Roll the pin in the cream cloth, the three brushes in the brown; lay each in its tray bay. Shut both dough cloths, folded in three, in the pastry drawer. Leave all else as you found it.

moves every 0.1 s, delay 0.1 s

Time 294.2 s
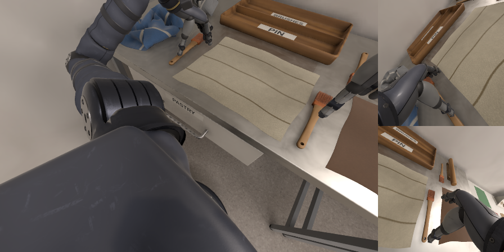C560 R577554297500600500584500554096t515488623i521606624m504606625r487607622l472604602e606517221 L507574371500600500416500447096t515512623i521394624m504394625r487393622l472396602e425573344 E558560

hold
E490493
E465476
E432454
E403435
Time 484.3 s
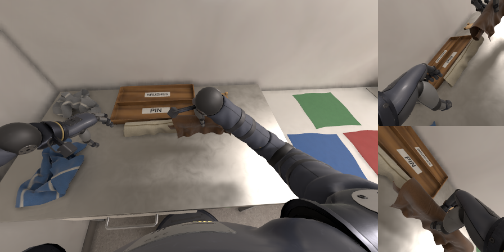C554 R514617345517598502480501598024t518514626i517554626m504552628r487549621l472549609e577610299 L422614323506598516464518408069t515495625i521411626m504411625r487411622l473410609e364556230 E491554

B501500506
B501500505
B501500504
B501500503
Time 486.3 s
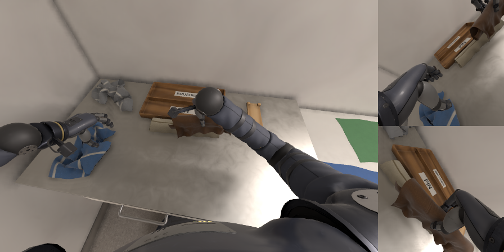C554 R515617345517598502480501598024t518514626i517554626m504552628r487549621l472549609e577610299 L422614323506598516464518408069t515495625i521411626m504411625r487411622l473410609e364556229 E491554

L501499500
hold
hold
E501497
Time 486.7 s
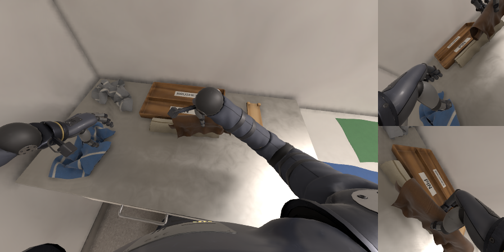C554 R515617345517598502480501598024t518514626i517554626m504552628r487549621l472549609e577610299 L422614323506598516464518408069t515495625i521411626m504411625r487411622l473410609e363556230 E491554

E506483
E511468
E513463
hold
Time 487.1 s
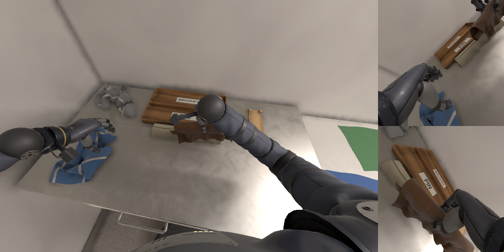C551 R517618343517598502482501598024t518514626i517554626m504552628r487549621l472549609e579611297 L424615324507598516462518409069t515495625i521411626m504411625r487411622l473410609e363557232 E493551

hold
hold
hold
hold
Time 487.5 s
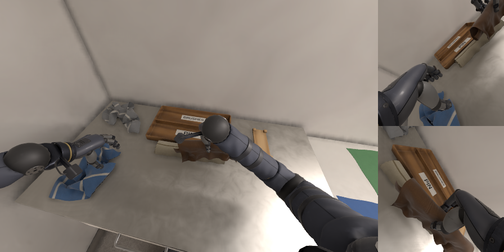C546 R521620342518598502485501599024t518514626i517554626m504552628r487549621l472549609e581613293 L427617325507598516459518410069t515495625i521411626m504411625r487411622l473410609e364559235 E494546

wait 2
R498499505502501500500
R495499511504502500500
R492500517506502499500
R490500522507503499500
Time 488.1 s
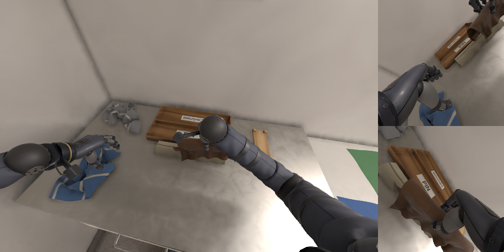C546 R519619345518598505487497599024t518514626i517554626m504552628r487549621l472549609e580613294 L427617325507598516459518410069t515495625i521411626m504411625r487411622l473410609e363559235 E494546

R490500524508504499500
R490500524508504499500
R491500524508504500500
R491500524509504500500
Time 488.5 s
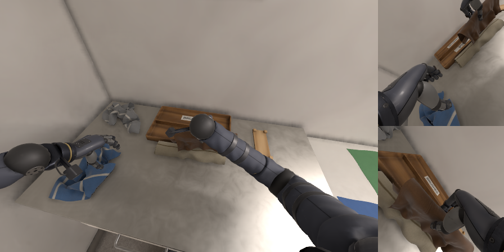C546 R515620356520597515492486599024t519514626i517554626m504552628r487549621l472549609e575611297 L427617325507598516459518410069t515495625i521411626m504411625r487411622l473410609e364559235 E494546

R492500524509504499500
R492501524508503499500
R493502523508503499500
R494501523509504499500e492495506
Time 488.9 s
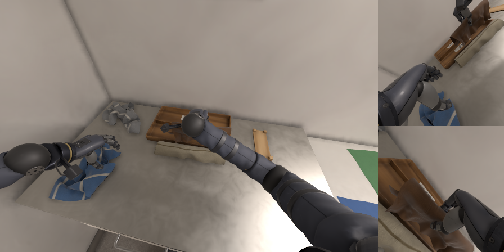C546 R511620368522594526497474597024t519514626i517554626m504552628r487549621l472549609e570610299 L427617325507598516459518410069t515495625i521411626m504411625r487411622l473410609e364559235 E494546

R494500524509504500500
R495501524508503500500
R496502524508503499500
R496502524508502499500
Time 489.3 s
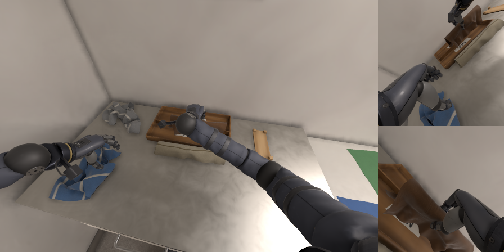C546 R509621379525590536502462592024t519514626i517554626m504552628r487549621l472549609e566609301 L427617325507598516459518410069t515495625i521411626m504411625r487411622l473410609e364559235 E494546

R496502524508501499500
R497502524508500499500
R497504524507500499500
R498505524507500498500
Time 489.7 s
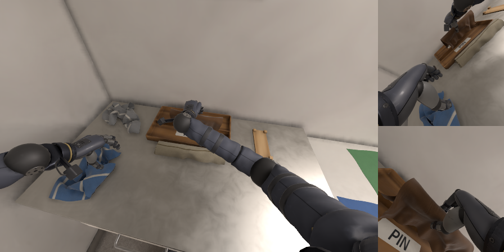C546 R507622390527584546503451587024t519514626i517554626m504552628r487549621l472549609e562607303 L427617325507598516459518410069t515495625i521411626m504411625r487411622l473410609e364559235 E494546

R498505524508500498500e493493506
R498505524508500499500
R499507524508500499500
R499507525508499499500
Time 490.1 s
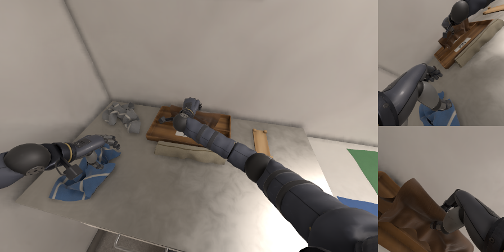C546 R507625402530578555502442581024t519514626i517554626m504552628r487549621l472549609e558604306 L427617325507598516459518410069t515495625i521411626m504411625r487411622l473410609e364559235 E494546

R500507525507499498500
R501507524507500498500
R500506519506500499500
R500504513504500500500
